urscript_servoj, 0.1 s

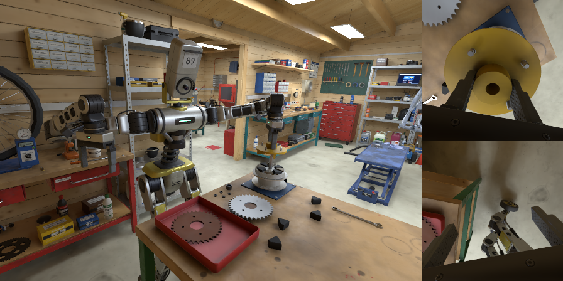R joints 106 105 -78 124 -78 114 80, 243 -442 213, 1 -1 -100, -86 -50 0, 110. L joints 105 52 -88 96 -79 103 95, 452 258 222, 0 0 -100, -75 66 0, 50. Torso joints 416. Base. Camera 1017 -610 500, -73 63 -26, 65 76 3
servoj([1.8424, 1.8388, -1.3651, 2.1581, -1.3668, 1.9939, 1.3972]) # right
rq_move(1) # right
servoj([1.8372, 0.9039, -1.5357, 1.6789, -1.3800, 1.7969, 1.6512]) # left
rq_move(140) # left
set_torso([0.416])
set_base([0.000, 0.000, 0.0000])

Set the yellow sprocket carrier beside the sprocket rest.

servoj([1.8427, 1.8409, -1.3650, 2.1597, -1.3665, 1.9935, 1.3967]) # right
servoj([1.8249, 0.7547, -1.5261, 1.6056, -1.3770, 1.7816, 1.6803]) # left
rq_move(163) # left
set_base([0.000, 0.000, -0.0005])
